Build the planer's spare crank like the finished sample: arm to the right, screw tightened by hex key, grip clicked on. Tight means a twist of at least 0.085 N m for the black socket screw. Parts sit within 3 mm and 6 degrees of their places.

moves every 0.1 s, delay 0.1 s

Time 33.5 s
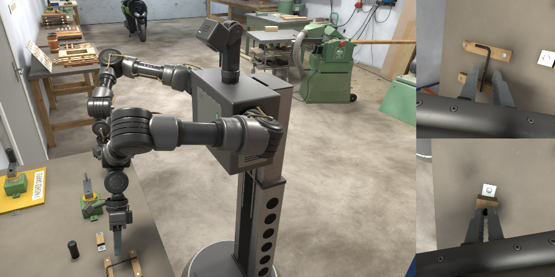C529 R397694521500600500433500425009e400591573 L435690407503585448466550580024e459587411

R500460487500497500500
R499460472500494500500
R498467459501492500500
R497476448501490500500
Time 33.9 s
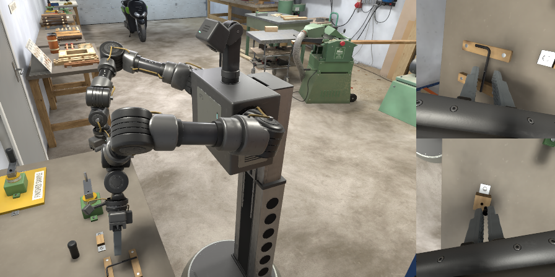C529 R396681516500600499436500423009e402583571 L435690407503585448466550580024e459587411

R496481444500489500500
R496485444500489500500
R497487445499488500500
R497489444499488500500
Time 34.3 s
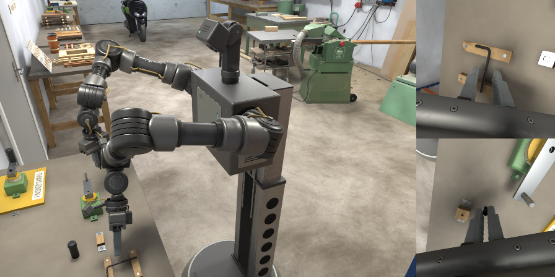C529 R395673496500600500448501415009e404578552 L435691406503585448466550580024e459587411

R497491444499489500500 L500500500
R497495444500489500500
R497499450500490501500
R498507466500493501500
